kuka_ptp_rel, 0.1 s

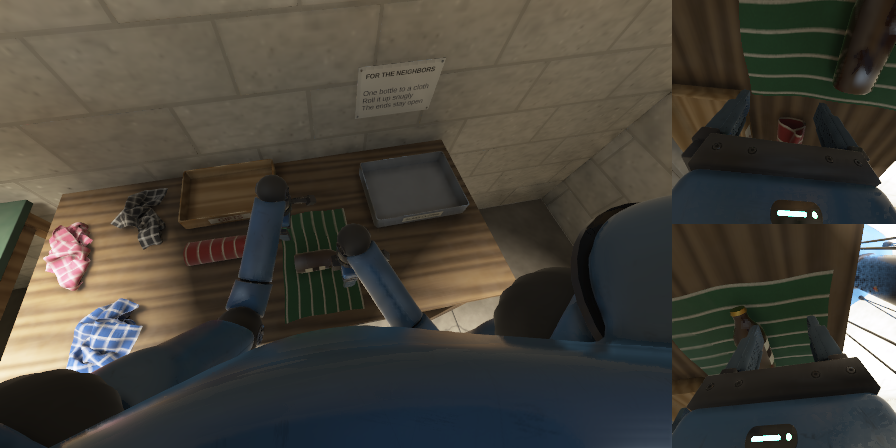R joints -24 -11 121 2 -108 -65, 336 -91 106, 0 4 -100, -100 1 0, 62. L joints -20 15 94 -3 -101 101, 526 64 126, 15 0 -99, -98 15 -15, 90. Torso joints 777. Base. Camera 95 -13 865, 47 -9 -88, -19 -98 0

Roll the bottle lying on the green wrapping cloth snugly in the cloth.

R: PTP_REL {A1 -0.41, A2 -0.54, A3 0.07, A4 -0.58, A5 0.34, A6 0.22}
R: GRIP(57.5)
L: PTP_REL {A1 -0.42, A2 -2.61, A3 3.15, A4 0.24, A5 -1.22, A6 1.15}
L: GRIP(78.5)
